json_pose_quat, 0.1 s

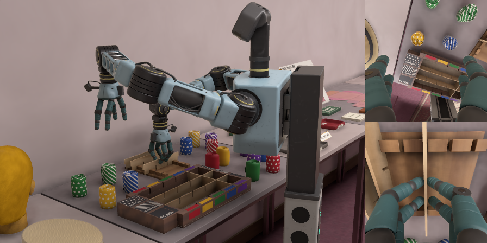R 489 -203 865, 0 0 -100, -93 36 0, 2, tips 19 -10 131, 19 8 131, -19 11 131, -19 -10 131. L 521 156 1117, 0 0 -100, 0 -100 0, 112, tips 19 66 131, 19 -66 131, -19 -66 131, -19 66 131. Base. Camera -239 1597 1536, 32 -91 -25, -94 -33 -2
{"right": {"position": [0.489, -0.203, 0.865], "rotation": [0.001, 0.565, -0.825, 0.001], "gripper": 0.002, "thumb": [0.019, -0.010, 0.131], "index": [0.019, 0.008, 0.131], "middle": [-0.019, 0.011, 0.131], "ring": [-0.019, -0.010, 0.131]}, "left": {"position": [0.521, 0.156, 1.117], "rotation": [0.000, -1.000, 0.000, 0.001], "gripper": 0.112, "thumb": [0.019, 0.066, 0.131], "index": [0.019, -0.066, 0.131], "middle": [-0.019, -0.066, 0.131], "ring": [-0.019, 0.066, 0.131]}, "base": [0.000, 0.000, 0.000]}

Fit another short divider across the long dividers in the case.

{"right": {"position": [0.489, -0.202, 0.868], "gripper": 0.000, "thumb": [0.019, -0.011, 0.131], "index": [0.019, 0.008, 0.130], "middle": [-0.019, 0.008, 0.131], "ring": [-0.019, -0.006, 0.131]}}
